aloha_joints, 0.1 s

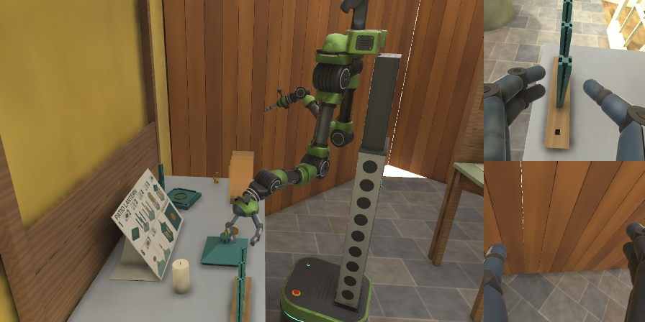R joints 18 -9 141 18 -74 74, 519 -380 398, 69 -62 -37, -52 -79 33, 126, tips 0 -75 146, 12 74 147, -12 74 147. L joints 73 3 100 11 -39 101, 196 806 225, -30 78 -55, 94 35 0, 41, tips 0 30 145, 12 -29 147, -12 -29 146. Torso joints 737. Base. Camera -174 1663 875, 38 -85 -37, -91 -42 2
[1.280, 0.056, 1.745, 0.196, -0.674, 1.757, 0.33, 0.000, 0.030, 0.145, 0.012, -0.029, 0.147, -0.012, -0.029, 0.146, 0.307, -0.155, 2.463, 0.309, -1.299, 1.292, 1.00, 0.000, -0.075, 0.146, 0.012, 0.074, 0.147, -0.012, 0.074, 0.147, 0.737, 0.000, 0.000, 0.000]

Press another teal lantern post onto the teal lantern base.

[1.283, 0.065, 1.725, 0.191, -0.664, 1.761, 0.33, 0.000, 0.030, 0.145, 0.012, -0.029, 0.147, -0.012, -0.029, 0.146, 0.307, -0.155, 2.463, 0.309, -1.299, 1.292, 1.00, 0.000, -0.075, 0.146, 0.012, 0.074, 0.147, -0.012, 0.074, 0.147, 0.737, 0.000, 0.000, 0.000]
